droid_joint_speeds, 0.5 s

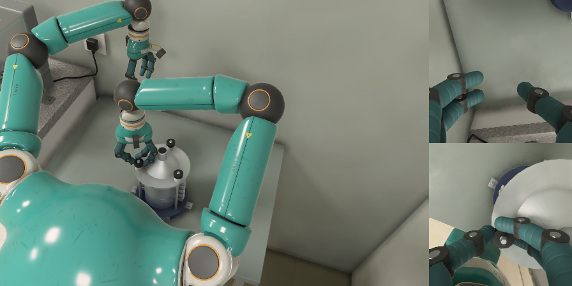R joints 152 36 -90 112 124 -74 156, 313 63 201, 3 -2 -100, 58 -81 3, 8, tips 0 -14 143, 12 2 142, -12 20 147. L joints 129 61 -76 78 -73 105 -137, 561 187 263, 0 0 -100, -100 9 0, 37, tips 0 28 146, 12 -27 146, -12 -26 146. Torso joints 394. Base. Camera -238 -270 999, 65 15 -74, 35 -93 12

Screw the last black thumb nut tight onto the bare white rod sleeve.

[0.01, 0.01, 0.02, -0.01, 0.02, -0.02, 0.00, 0.89, 0.000, -0.057, 0.030, 0.000, 0.006, 0.000, 0.000, 0.072, 0.033, 0.00, 0.00, 0.00, 0.00, 0.00, 0.00, 0.00, 0.70, 0.000, 0.000, 0.000, 0.000, 0.000, 0.000, 0.000, 0.000, 0.000, 0.000, 0.000, 0.000, 0.000]
